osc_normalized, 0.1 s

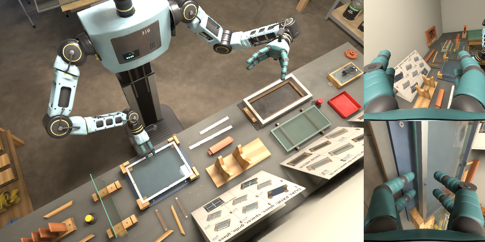R 390 -151 65, 64 0 -77, 77 1 64, 32, tips 18 -24 131, 19 24 131, -19 24 131, -19 -25 132. L 467 362 495, 47 -88 -7, -87 -44 -23, 112, tips 19 66 131, 19 -66 131, -19 -66 131, -19 66 131. Base. Camera 789 -185 1210, -37 21 -90, 50 87 0

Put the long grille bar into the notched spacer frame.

[0.014, 0.010, 0.054, 0.027, -0.022, 0.007, 0.41, 0.000, 0.000, 0.000, 0.000, 0.000, 0.000, 0.000, 0.000, 0.000, 0.000, 0.000, 0.000, 0.000, 0.000, 0.000, 0.000, 0.000, 0.000, -1.00, 0.000, 0.000, 0.000, 0.000, 0.000, 0.000, 0.000, 0.000, 0.000, 0.000, 0.000, 0.000, 0.000, 0.000, 0.000]
